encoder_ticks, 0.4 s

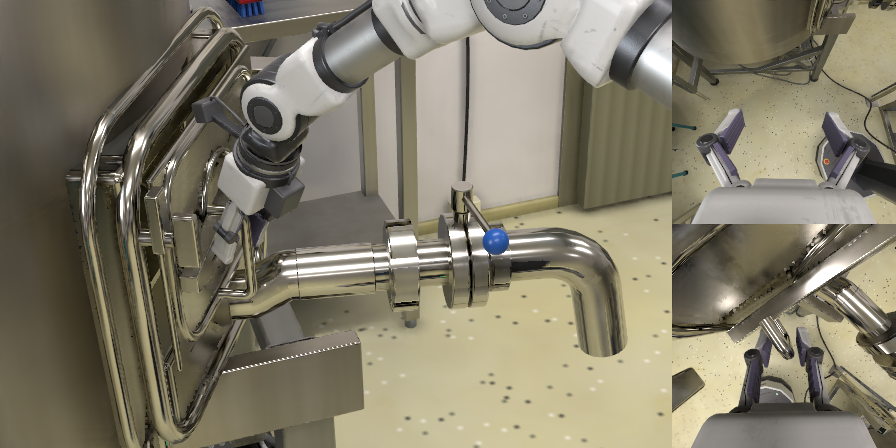R joints 118 14 64 -15 -28 12, 771 -398 1065, 42 -11 -90, -24 -97 1, 32. L joints 158 37 124 56 -14 54, 546 269 1191, 53 -55 -64, -75 -66 -5, 96. Torso joints 767. Camera 161 429 1687, 43 -74 -51, -88 -48 -5
3394,2202,2778,1880,1730,2183,32,3849,2472,3453,2687,1891,2665,96,767

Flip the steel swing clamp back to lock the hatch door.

3463,2248,2955,1834,1946,2154,44,3850,2475,3454,2680,1892,2671,96,767
